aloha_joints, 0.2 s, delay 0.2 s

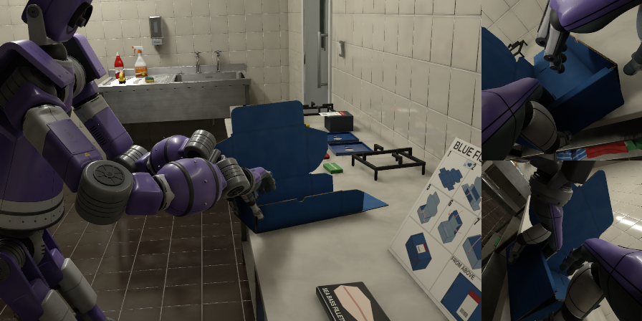R joints 62 45 -60 90 104 -29 -68, 547 -77 942, 41 33 -85, 22 87 45, 76, tips 15 1 125, 21 92 126, 4 92 125, -13 93 121. L joints 42 -1 -39 94 -15 -93 54, 502 4 887, 0 0 -100, -95 -30 0, 14, tips 16 -36 122, 21 -64 125, 4 -65 124, -12 -65 121. Torso joints 494. Base. Camera 413 -1324 1420, 7 96 -28, 100 -8 -4
[0.739, -0.013, -0.684, 1.643, -0.270, -1.617, 0.935, 0.15, 0.016, -0.036, 0.122, 0.021, -0.064, 0.125, 0.004, -0.065, 0.124, -0.012, -0.065, 0.121, 1.078, 0.780, -1.044, 1.569, 1.820, -0.501, -1.192, 0.79, 0.015, 0.001, 0.125, 0.021, 0.092, 0.126, 0.004, 0.092, 0.125, -0.013, 0.093, 0.121, 0.494, 0.000, 0.000, 0.000]

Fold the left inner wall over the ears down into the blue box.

[0.737, -0.014, -0.686, 1.643, -0.272, -1.619, 0.936, 0.00, 0.018, -0.057, 0.114, 0.020, -0.046, 0.119, 0.004, -0.057, 0.122, -0.012, -0.064, 0.120, 1.081, 0.779, -1.042, 1.569, 1.821, -0.503, -1.192, 0.78, 0.015, 0.002, 0.124, 0.021, 0.091, 0.126, 0.004, 0.091, 0.125, -0.013, 0.093, 0.122, 0.493, 0.000, 0.000, 0.000]
